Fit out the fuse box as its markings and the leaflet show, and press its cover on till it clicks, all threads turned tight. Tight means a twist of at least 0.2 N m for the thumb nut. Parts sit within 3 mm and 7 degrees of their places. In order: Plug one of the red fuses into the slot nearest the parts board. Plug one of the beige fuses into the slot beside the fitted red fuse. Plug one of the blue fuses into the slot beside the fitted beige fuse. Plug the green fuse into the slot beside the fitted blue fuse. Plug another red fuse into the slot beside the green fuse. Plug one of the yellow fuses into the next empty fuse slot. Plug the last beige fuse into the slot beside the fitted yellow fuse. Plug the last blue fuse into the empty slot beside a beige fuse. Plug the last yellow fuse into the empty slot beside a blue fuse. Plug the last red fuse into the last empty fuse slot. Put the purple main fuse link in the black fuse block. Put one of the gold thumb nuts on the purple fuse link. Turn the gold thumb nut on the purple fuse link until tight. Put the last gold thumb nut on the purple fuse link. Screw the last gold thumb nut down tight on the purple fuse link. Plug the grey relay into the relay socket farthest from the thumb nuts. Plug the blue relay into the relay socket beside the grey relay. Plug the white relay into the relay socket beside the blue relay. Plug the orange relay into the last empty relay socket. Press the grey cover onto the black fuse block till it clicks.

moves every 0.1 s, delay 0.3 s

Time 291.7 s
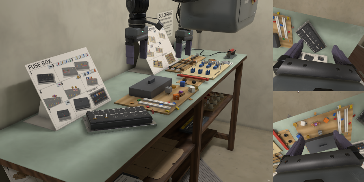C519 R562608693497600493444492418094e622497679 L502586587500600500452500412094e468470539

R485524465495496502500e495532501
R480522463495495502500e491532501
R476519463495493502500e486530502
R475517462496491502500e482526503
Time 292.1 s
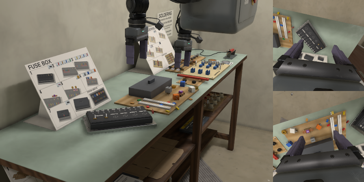C519 R558618680494599486446485417094e624509679 L502586587500600500452500412094e468470539

R473514461497490502500e477523504
R472510462498489502500e473521504
R473508465500488502500e470517504
R475506468501487501500e469514504
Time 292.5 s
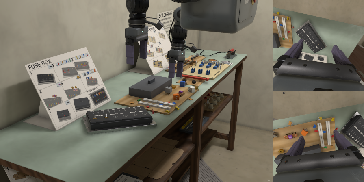C519 R548627663493597478456478413094e618522679 L502586587500600500452500412094e468470539

R476503471502486501500e467510504
R478501475502486501500e466507503
R481500479503486501500e467502503
R484499484505486501500e468498503
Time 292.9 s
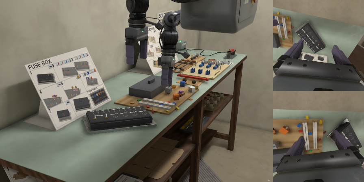C519 R537630648496597477474477406094e605530681 L502586587500600500452500412094e468470539

R485498488506487501500e469496502
R488497492506488501500e471493501
R490497495506489500500e473491501
R491497499506490500500e474491500
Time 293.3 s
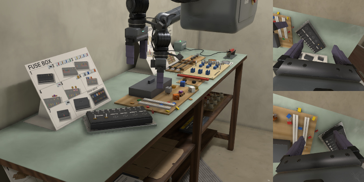C519 R528630640498598483495483402094e591531682 L502586587500600500452500412094e468470539

R492497500506491500500e479490501
R494496502506492500500e482491500
R495496503505494500500e485492499
R496497503504495500500e489493500
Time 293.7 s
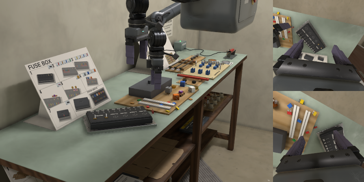C519 R524629638500600493513493401094e576527683 L502586587500600500452500412094e468470539

R498498502503496500500e491495499
R499499501502498500500
hold
hold
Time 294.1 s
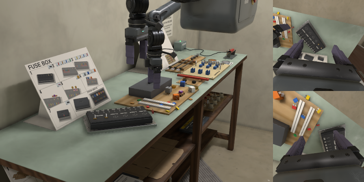C519 R522627639500600499521499402094e572524682 L502586587500600500452500412094e468470539

hold
R500504500 L498506494500497500500
R500510500500500500460 L494514487500492500460
R500518499500499500460 L490524477500487500460
R500523500500499500460 L487532469500482500460
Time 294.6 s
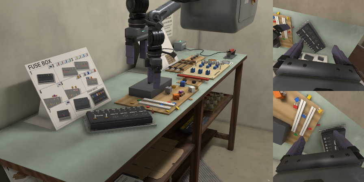C519 R522627639500600500522500402094e571524682 L502586587500600500452500412094e468470539

R500527500 L485538463500479500500
R500529500e494512495 L483540461500478500460
R500529500500500500460 L483540461500477500466e474540470
R500527500500500500460 L484540461500477500500e472553459
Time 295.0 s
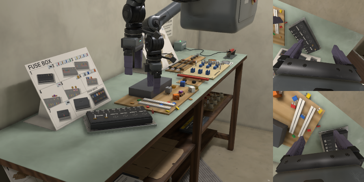C519 R522634639500600500522500403094e570527681 L499596578500600500470500405089e462477535

R501523499500500500473 L484539461500478500500e475557450
R500518500 L485536464500480501500e482554448
R499511500 L488528472500484501500e491540458
L492519482500489500500e497523473
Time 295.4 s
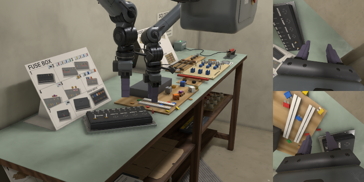C519 R522647639501600500522500403040e567533679 L491614561501600500504500400054e451495522

R500500501 L495510492
hold
hold
L500499501500499500500
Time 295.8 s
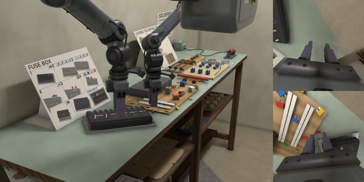C519 R522652639500600500522500403027e566536677 L486626548500600500528500404041e446513503

hold
hold
R500504500
R499508500499499500500
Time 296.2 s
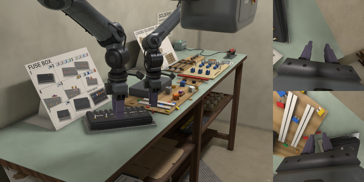C519 R522652639500600500522500403027e566536677 L486627548500600500530500404041e446514503

R500512500
R500514500
R500513499
R500509499
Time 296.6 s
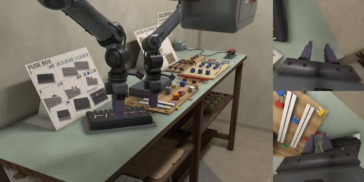C519 R522655639500600499523499403027e566537676 L486627548500600500530500405041e446514503

R499505501
hold
hold
hold
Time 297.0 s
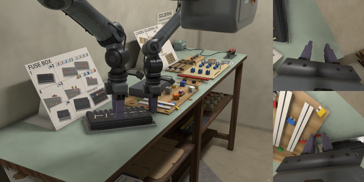C519 R522659639500600499523499403027e565540675 L486627548500600500530500405041e446514503

R501500500500500500487
hold
hold
hold
hold
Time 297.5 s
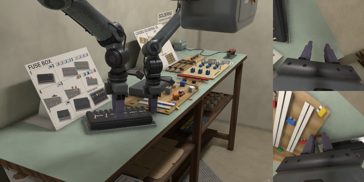C519 R522660639500600499523499403027e565540675 L486627548500600500530500405041e446514503

hold
R500497500500500500496 L502501502502499499500
R500493499 L505502505506497497500
R499488495497502502500 L510504511512494493473
R498482489492505505500 L516505517518490488500
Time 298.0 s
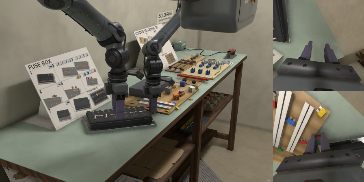C519 R522660639500600499523499403018e565540675 L486627548500600500530500405041e446514503

R499478480485508507500 L520506522521488484500
R499477471478511510500 L521506524523487482500
R498477466473513511500e540492509 L521505525524486480500
R497476463470513511500 L521504524524487478500
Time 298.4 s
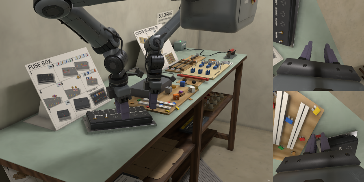C519 R521652634494599487517489402018e573536679 L493629555515596525544516412039e447521485

R496474462468513510500 L521503524523488477500
R498473463467512509500 L520502523522489476500
R498472464466511508500 L520502523522491475500
R498472465466510506500 L520502522522492474500
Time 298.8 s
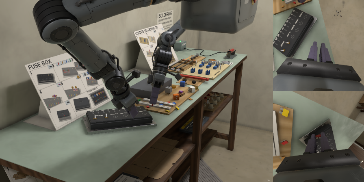C519 R520641619474583451503450414018e589535681 L502631566534573559567526430014e454534469

R499472466466509505500 L520501521521493473500
R499471466465507504500e506517492 L520501520520495473500
R500472468466505504500e502521490 L518499518518497476500
R500473471468503503500 L515496515514498480500
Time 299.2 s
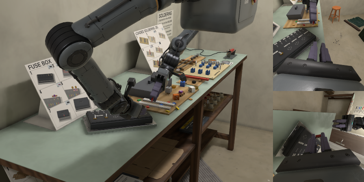C519 R520630605459553425498418443018e596537680 L509632575545540580582518445014e460546468

R501479477474502502500 L510495511509499486500
R501487485483501502500 L506495506505499493500
R500493492491501501500 L501496503
hold
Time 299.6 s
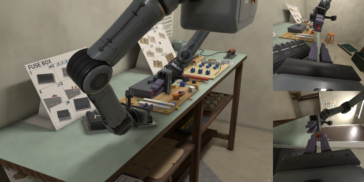C519 R520618591452508412499400492018e598548674 L517631582549502587587501451014e473566474

R500500499 L500499501
hold
hold
L502493503500501500500
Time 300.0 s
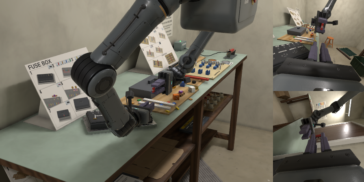C519 R520616589452500413500400500018e598551673 L517630583548500588588500452014e474567474

L504484506501502499500
L504477509501502499500
L505475509
L505477508500501500500e490490502
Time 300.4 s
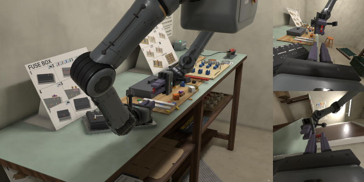C519 R520616589452500412500400500018e598551673 L518627584549499587587500451014e473566474

L504483506
L502490504
L500496501500500500486
hold
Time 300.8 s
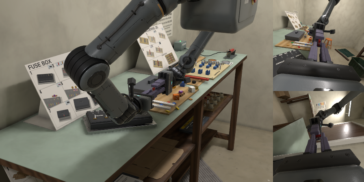C519 R520616589452500412500400500018e598551673 L520617588551498586586500449014e469562474

hold
hold
hold
hold
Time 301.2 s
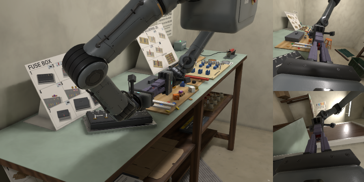C519 R520616589452500412500400500018e598551673 L520616588551499586586500449012e468561474

R500500500500500500510
R500500500500500500509
hold
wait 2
R502500504 L498500496
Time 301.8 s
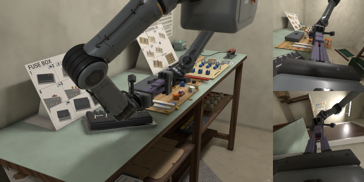C519 R520616589452501412500400500027e598551673 L520616588551498586586500449005e468561474

R504501508502500499500 L496501492498500500500
R506503514508500495500 L493503489492500501500
R507506520514500492500 L491506487485499501500
R507508525520500489500 L491509488476498502500
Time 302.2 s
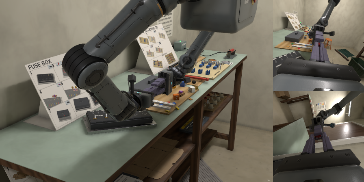C519 R520616590452501412500400500027e599550673 L520616588551498586586500449005e468561474

R507509526524500486500 L492512488469497502500
R508510527526499485500 L492512489466496503500
R508510527527499485500 L492513488465494503500
R508509528527500485500e500478507 L491512487466492504500e484478514
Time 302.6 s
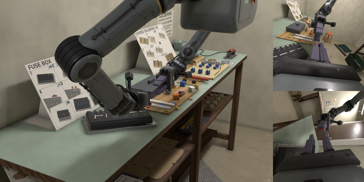C519 R523618598453523415489403480027e603541678 L516618582549518585587490452005e464553468

R508508529526500485500 L491512486467490506500e483480524
R508508530526500485500 L491511486467489507500e485485536
R509508529527500485500 L491511485467488508500
R509507529527500485500 L490510485468487509500
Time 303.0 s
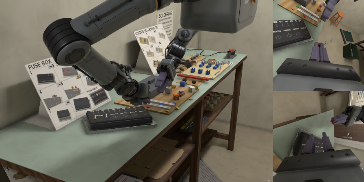C519 R527623611465568436467427440027e605527682 L512624576538565566592472474005e456541473

R509505530526500485500 L489508486469486510500
R509504529525500485500 L490507487471485512500
R508504526522500487500 L491506488475486512500
R505503518516500490500 L494504491482490509500
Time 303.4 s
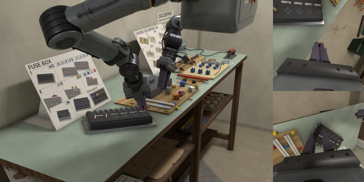C519 R530626623480591465456459420027e599526683 L509628570522590537597476501005e451537488

R503502510510500494500 L497502494489494506500
R501501503505500497500 L499501497494497503500
R501501500e492498500
hold
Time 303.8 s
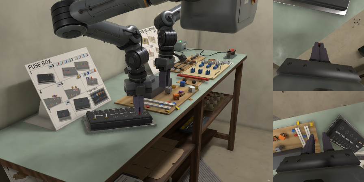C519 R534627635498600497452497412027e584529683 L504631565502600504596497527005e454536515

hold
hold
R500500500
B501497500
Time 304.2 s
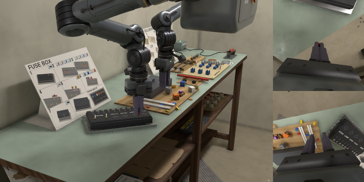C519 R534627635500600500452500412027e582528683 L504631564500600500596500528005e454535517

B505489500
L501500501 B511477500
B517466500
B522457500
B525450500
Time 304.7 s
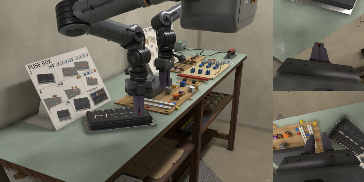C519 R534627636500600500452500412027e582528685 L504631565500600500596500528005e455536519

B527446500
B528445500
B527446500
B524451500
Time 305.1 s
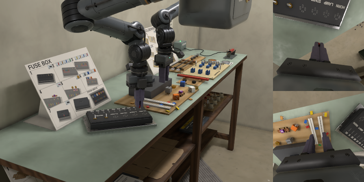C519 R535627660500600500452500412027e583528712 L505631589500600500596500528005e456536546

B521458500
B517467500
B511477500
B505489500
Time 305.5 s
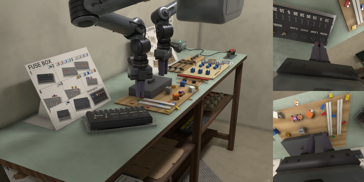C519 R536627684500600500452500412027e583528731 L506631613500600500596500528005e456536565

hold
hold
hold
hold
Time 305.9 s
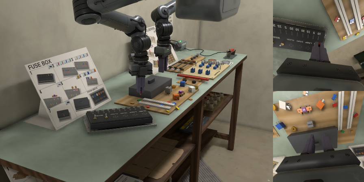C519 R537627696500600500452500412027e584528743 L507631625500600500596500528005e457536578

hold
hold
L500508500
L500517500
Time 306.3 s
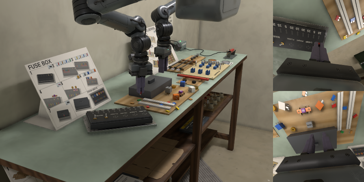C519 R536627695500600500452500412027e584528743 L507631624500600500596500528005e457536577

L500525500
L500528500
L500523499
L500516500
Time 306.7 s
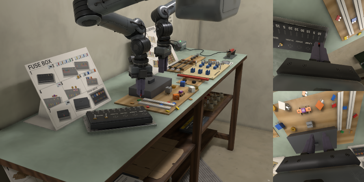C519 R536627695500600500452500412027e584528743 L507635624500600500596500528005e457538577

L500510500
L500505500
hold
hold
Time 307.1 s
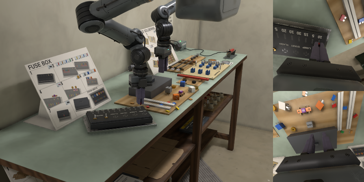C519 R536627695500600500452500412027e584528743 L507645624500600500596500528005e460543576

hold
L501501501499500502500
L501502501498501504500
L501502501
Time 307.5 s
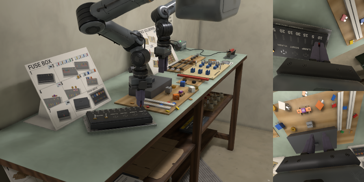C519 R536627695500600500452500412027e584528743 L507646624500600500596500528005e460544576

L500502500
L499504499
L500506499
L500506499
